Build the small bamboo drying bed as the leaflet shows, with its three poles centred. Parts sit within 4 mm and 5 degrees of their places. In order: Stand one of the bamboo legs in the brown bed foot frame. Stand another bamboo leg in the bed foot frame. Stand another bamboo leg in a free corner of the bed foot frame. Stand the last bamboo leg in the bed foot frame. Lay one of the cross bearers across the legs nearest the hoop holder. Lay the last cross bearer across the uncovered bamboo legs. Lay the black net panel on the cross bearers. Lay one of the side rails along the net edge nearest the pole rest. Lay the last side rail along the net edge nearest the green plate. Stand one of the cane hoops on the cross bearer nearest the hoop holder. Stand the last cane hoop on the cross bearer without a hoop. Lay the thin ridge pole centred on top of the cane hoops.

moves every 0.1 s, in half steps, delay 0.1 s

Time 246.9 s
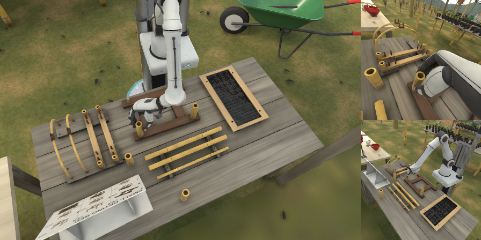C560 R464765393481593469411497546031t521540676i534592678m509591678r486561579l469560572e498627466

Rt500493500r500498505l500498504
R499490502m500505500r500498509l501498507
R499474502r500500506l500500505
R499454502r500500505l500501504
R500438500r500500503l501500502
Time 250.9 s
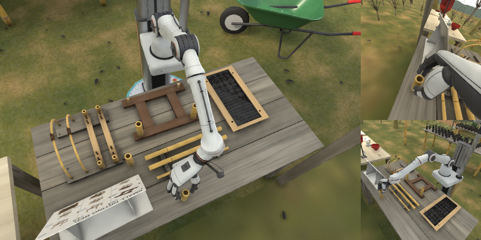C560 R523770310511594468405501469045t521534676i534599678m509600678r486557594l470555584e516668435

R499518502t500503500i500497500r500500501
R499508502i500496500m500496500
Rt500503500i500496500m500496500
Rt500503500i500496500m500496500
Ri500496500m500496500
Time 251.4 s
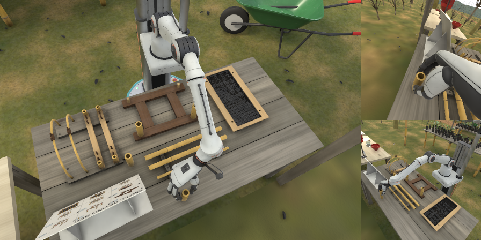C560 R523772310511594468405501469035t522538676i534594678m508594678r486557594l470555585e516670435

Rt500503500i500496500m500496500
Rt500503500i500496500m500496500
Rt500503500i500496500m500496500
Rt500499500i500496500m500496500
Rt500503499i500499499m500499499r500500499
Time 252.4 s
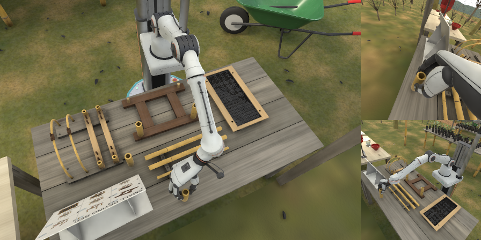C560 R523763308511594468405500469024t521543676i534588678m509588678r486557588l470556579e516668436

R503426477m499488495r500501496l500501497
R503450480r500501496l500501497
R500486490
R501502496r499501496l500501497
R500504500
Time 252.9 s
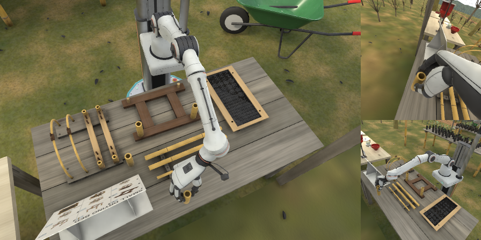C560 R524755304511594469405501469024t521543676i534588678m508588677r486558583l470558575e516669435

hold
Rr500502498l500501498
R499498502
hold
Rr499502499
B496505500
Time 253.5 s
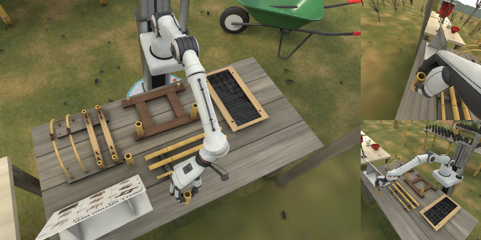C560 R524756304511594468405501469024t521543676i534588678m508588677r486560580l469559572e516670435

B490514500
B482524500
B475533501
B470540501
B466546500
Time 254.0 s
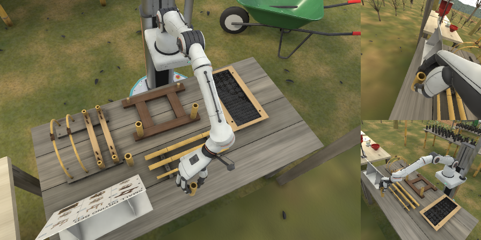C560 R534756319511594469405501469024t521543676i534588678m508588677r485561580l469559572e526669450

B464549500
B463550501
B463550501
B464548500
B467543500
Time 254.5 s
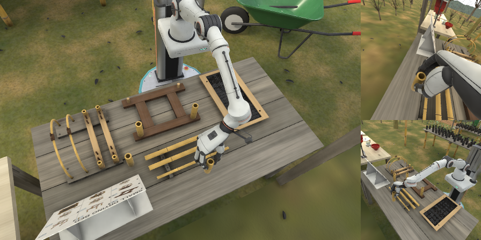C560 R556756349511594468405500469024t521543676i534588678m508588677r485561580l469559572e546670477

B471538501
B477530501
B484521500
B491512500
hold
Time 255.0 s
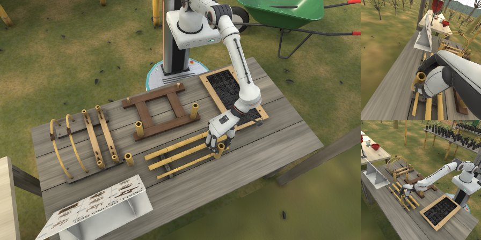C560 R565756363511594468405500469024t521543676i534588678m508588677r485561580l469559572e557670493

hold
hold
Rt504524492
hold
hold
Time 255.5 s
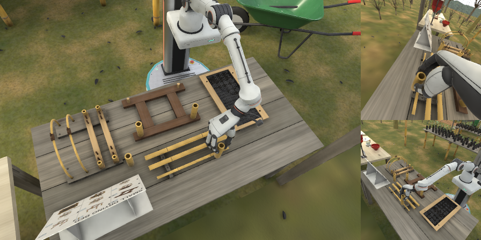C560 R565756362511594468405500469024t522543676i534588678m508588677r485561580l469559572e556670493

hold
R498482503
R498464506
R496442512500504500500
R491430524500506500500
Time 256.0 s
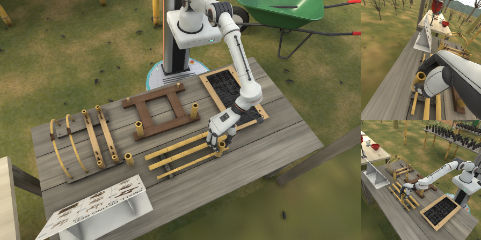C560 R565749363511594468405500470024t522543676i534588678m508588677r485561580l469559572e556666494

R487422543500510500500
R481422559503516500500t502523493i498487496
R475430574503518500500
R470446583503518500500
R468462589504516501500
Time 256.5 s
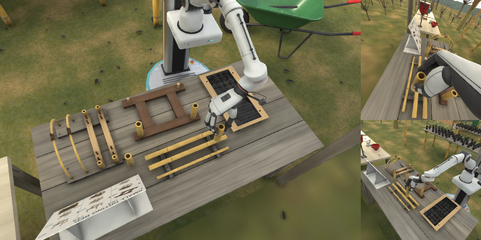C560 R558729382506594467401501484024t522543676i534588678m508588677r485561580l469559572e553646507

R467472596504518501500
R465480600504518501500
R464488597504518501500
R464494597504518501500
R462500600504518501500
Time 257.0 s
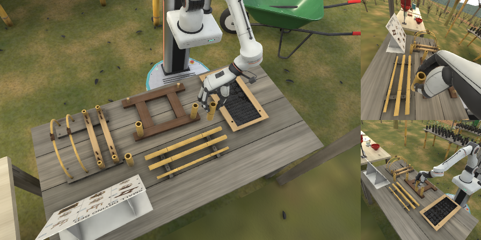C560 R549725409501595468400501500024t522543676i534588678m508588677r485561580l469559572e548629523

R460504599504518501500
R460508599504518501500
R462514597504518501500
R460518596504518501500
R460520593504518501500
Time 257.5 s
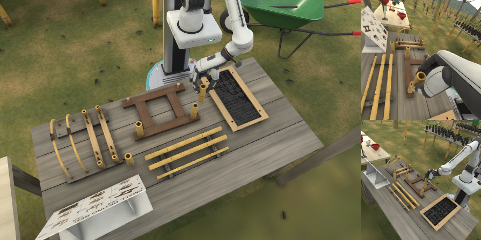C560 R540728433496595469401501515024t522543676i534588678m508588677r485561580l469559572e543620538

R458524595504518501500
R458528592504518501500
R458532589503518500500
R455536589503520500500
R455540586504520501500
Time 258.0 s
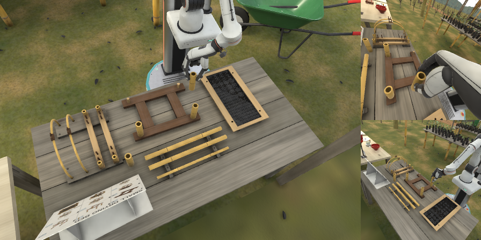C560 R527737460491595471406501533024t522543676i534588678m508588677r485561580l469559572e538616550

R454548581504518501500
R454550571504516501500
R456550559504514501500
R464546543502512501500
R473536527502508501500
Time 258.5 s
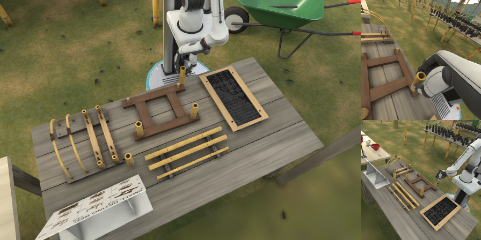C560 R516751477487596474411500545024t522543676i534588678m508588677r485561580l469559572e536615551

R482526516
R491512508
hold
hold
hold
hold
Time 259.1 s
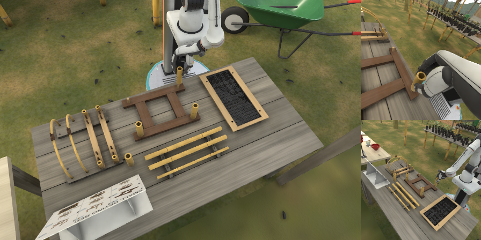C560 R515753478487596475411500545024t522543676i534588678m508588677r485561580l469559572e536616549

hold
R498500499
hold
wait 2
R500502500
R498506499t501523493i497486495
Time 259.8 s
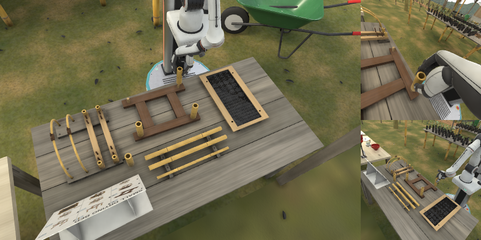C560 R514754478487596475411499545024t522543676i534588678m508588677r485561580l469559572e536616549

R498508499500500503500
R498510499
R501510498
R500510500
R500510500
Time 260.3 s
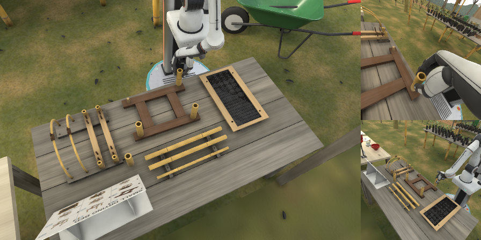C560 R514756477485596475411498545024t521543676i534588678m508588677r485561580l469559572e537617545

R499510502
R499510502
R499510502
R500510500
R500510500
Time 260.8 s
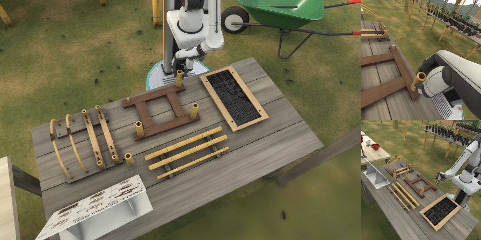C560 R514760477485596475411498545024t521543676i534588678m508588677r485561580l469559572e538618543

R500510500
R499510502
R499508502
R499508502
R499510502
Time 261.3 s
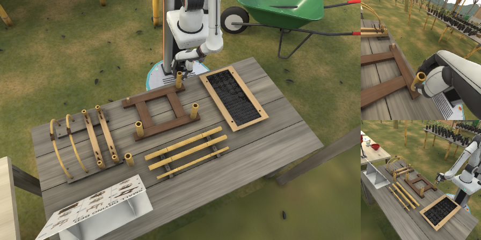C560 R514763477485596475411498545024t521543676i534588678m508588677r485561580l469559572e539619540

R499510502
R500510500
R500510500
R500510500
hold
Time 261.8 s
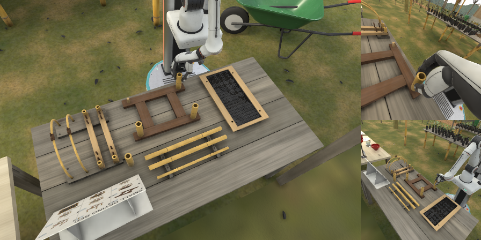C560 R514765477485596475411498545024t521543676i534588677m508588677r485561580l469559572e540620538

R499498502
hold
hold
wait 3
R500498500t502512497i499493498m500494498
Rt501500500i500499500m500499500
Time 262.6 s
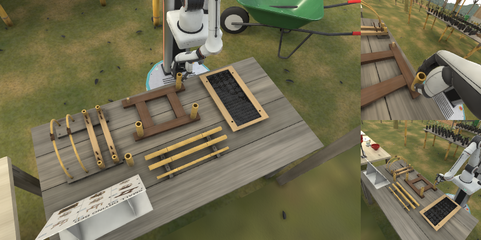C560 R514765477485596475411498545024t521543676i534588677m508587677r485561580l469559572e540620538

R500498500t500499500i500501500m500501500
Rt500499500i500502500m500502500
Rt500499500i500502500m500503500
Rt500498500i500503500m500503500
R499498502t500492500i500509500m500510500r500497504l501498504
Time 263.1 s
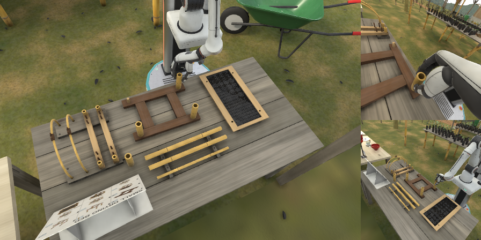C560 R514765477485596475411498545030t521539676i534591678m508591678r485561580l469559572e540620538

Rt500492500i500510500m500510500r501496505l500498504
Rm501508500r500498508l501497508
R500492500r500499505l500499505
R500476500r500500504l501499503
R500458500r500500503l501500502
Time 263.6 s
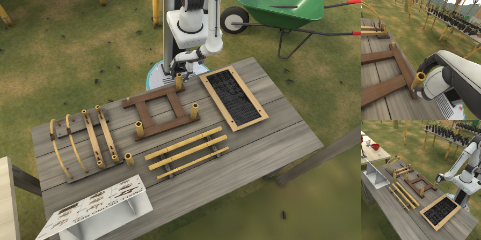C560 R514764477485596475411498545048t521532676i534601678m509601678r486558588l469556580e539619540

R499442502r500500503l501500502
R495440493r500500503l500500502
R491452483r500500503l500500503
R483462461499496502500
R472464435499492502500l501500502
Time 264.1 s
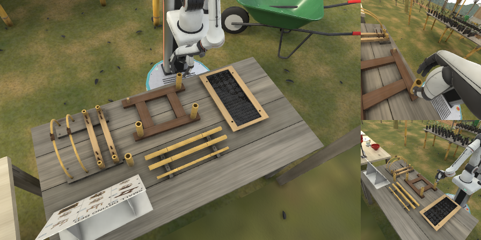C560 R512749473486596475410499544049t521531676i534601678m509601678r486558593l469556584e536616549

R463466415499488502500
R459474407497484500500
R457482402494482501500
R456486401494482501500
R456490401494480501500
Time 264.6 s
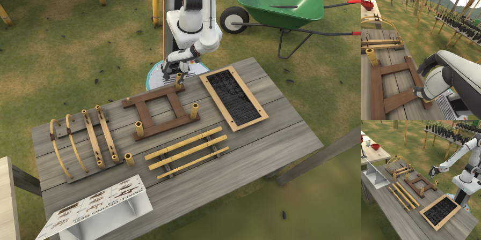C560 R501742447491595471405500530049t521531676i534601678m509601678r486558593l470556585e533618540

R458494405493482502500
R458494405493482502500
R457496402494482501500
R456500404494482501500
R456502404494480501500
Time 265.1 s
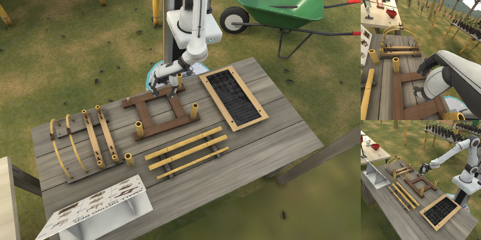C560 R491742422496595468401501515049t521531676i534601678m509601678r486558593l470556585e528625527

R456502404493482499500
R454502403492482501500
R455506406493482502500
R455508406494482501500
R454510403493482499500
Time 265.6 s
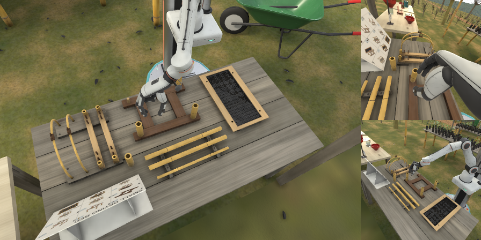C560 R477743393503594465400501496049t521531676i534601678m509601678r486558593l470556585e521636512

R454512407492482501500
R452514406492482501500
R450516405493482499500
R453520412493482499500
R452524416492482501500
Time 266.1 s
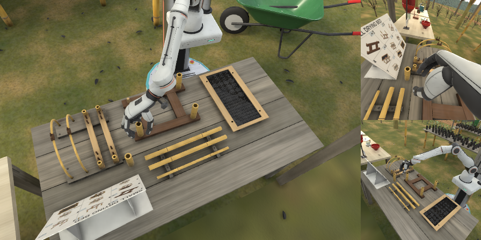C560 R465747369509592463402502480049t521531676i534601678m509601678r486558593l470556585e512655498

R453528424493486502500
R459530439494490501500
R467530458494492501500
R479522478
R492510491
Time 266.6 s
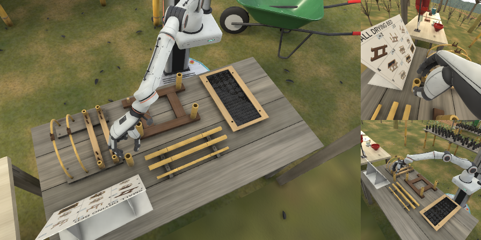C560 R454755353514591462405501469049t521531676i534601678m509601678r486558593l470556585e505679489

R497504498
hold
hold
hold
hold
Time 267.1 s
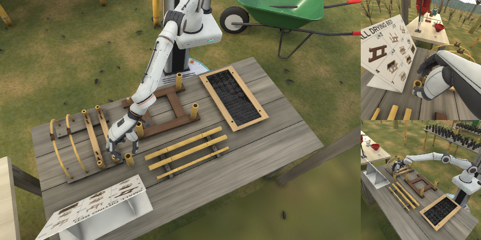C560 R453757352513591460405500469049t521531676i534601678m509601678r486558593l470556585e505680489

hold
R505496504
hold
hold
hold
R502508504
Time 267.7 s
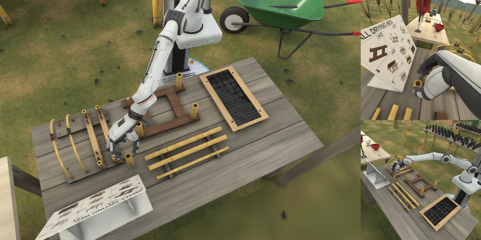C560 R453756352513591460405500469049t521531676i534601678m509601678r486558593l470556585e505679489

R502522504
R502538504
R500544503498500499500t500502500i500499500m500498500
R500544503t500504500l500500499
R502536501t500501500i500498500l500499500
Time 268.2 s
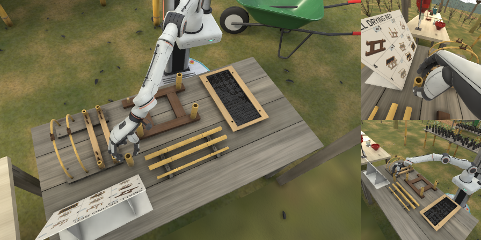C560 R453766352514591460405501469047t521532676i534601678m509600678r486558593l470556585e504684488

R503526502t500504500i500496500m500495500
R503516502i500496500
R500506503i500495500m500495500
Rt500503500i500495500m500495500l500501500
Rt500503500i500495500m500495500
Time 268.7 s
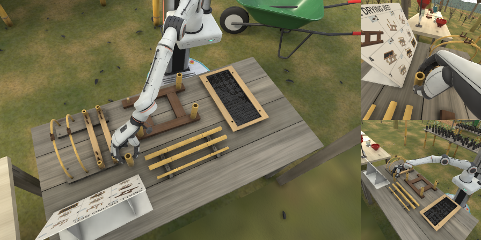C560 R453772352514591460405501469036t521537676i534595678m509594678r486558593l470555585e504686488

Rt500503500i500495500m500495500
Rt500504500i500495500m500495500l501500500
Rt500504500i500495500m500495500
Rt500499500i500498500m500501500
Rt500509498i499496499m500496498r500500499l500500498
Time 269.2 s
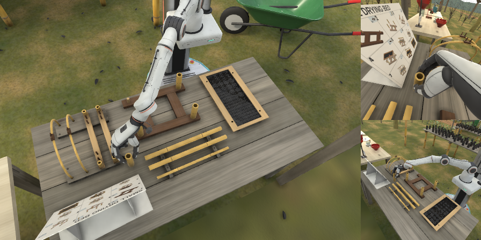C560 R453772352514591460405501469027t522540677i534588678m509588678r486558593l470556585e504686488

Rt501520494i498492497m499492496r500500496l500500496
R500490503t502523494i498490497m499490496r500500496l501500496
R502480504t502517495i499492497m499492497r500500496l501501496
R501466508t502517496i499491497m500491497r500500496l501501496
R500460516r500501496
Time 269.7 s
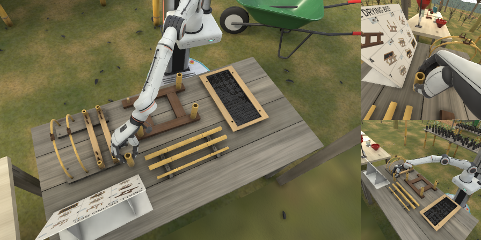C560 R453768353514591460405501469025t521542676i534588678m508588677r486557588l470556579e504683488

R496448538500506500500r500501496l500501497
R493442561503512500500r500501496l500501497
R491442579503516500500t502519495r499501496l500501497
R491452589503522500500t502521494i498489497m499490496r499501496l500501497
R490460594504524501500t503524493i498488496m499488495
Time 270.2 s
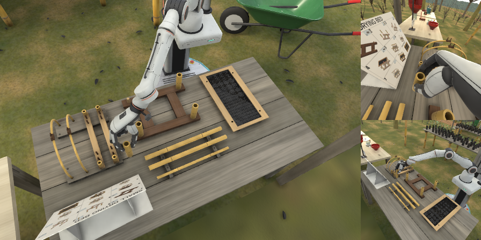C560 R451754369509591459402501481024t521542676i534588678m509588678r486559581l469558574e507658498

R490468597506524499500t503525492i497487496r500502498l500501498
R489472598506524499500
R487474600506524499500r500502499
R487478600506524499500
R489480601506524499500
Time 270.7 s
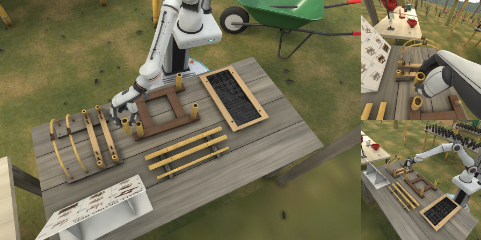C560 R447747396499592460400501504024t521542676i533588678m508587678r486561579l469559572e510639511

R488484603506526499500
R486488601504526501500
R486494598504524501500
R486496601504524498500
R486502601504524498500
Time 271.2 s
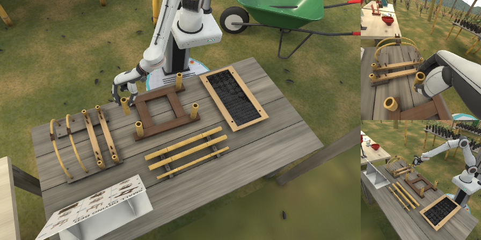C560 R444744421491592463403501525024t521542676i533588678m508587678r486561579l469559572e513629524

R486510598506524499500
R488522590506524499500
R491532579504522501500
R495532552503514500500
R497528526503506500500
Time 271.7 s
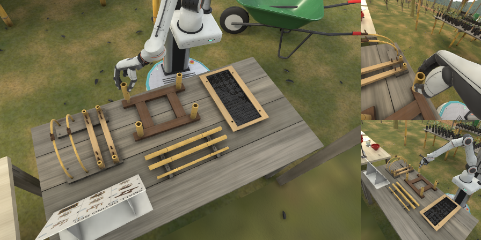C560 R441749445484593467410500544024t521542676i533588678m508587678r486561579l469559572e513625529

R498518509
R499512504
hold
Rt502524493m500488495
hold
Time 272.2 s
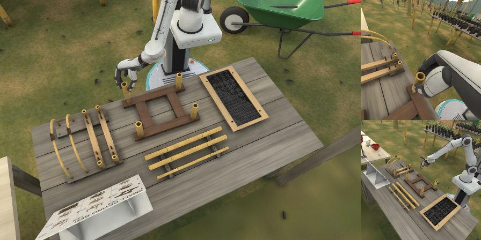C560 R440753447484594468411500545024t521542676i533588678m508587678r486561579l469559572e512626528

hold
R503502500
R503506500499500502500
R504508498
R506508499500500503500
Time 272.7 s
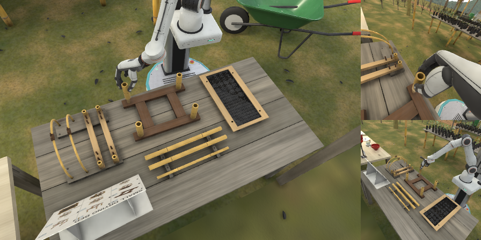C560 R441755446484593468411500545024t521542676i533588678m508587678r486561579l469559572e512627527

R503508500
R502510501
R502508501
R502508501
R502510501
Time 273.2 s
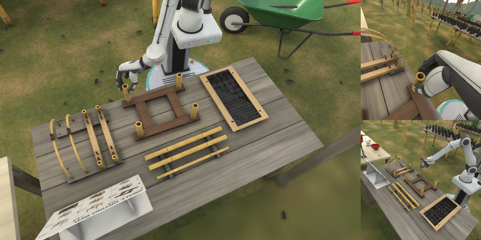C560 R441757446483593468411499545024t521542676i533588678m508587678r486561579l469559572e512628525

R500510503
R500510503
R502508501
R502508501
R502508501
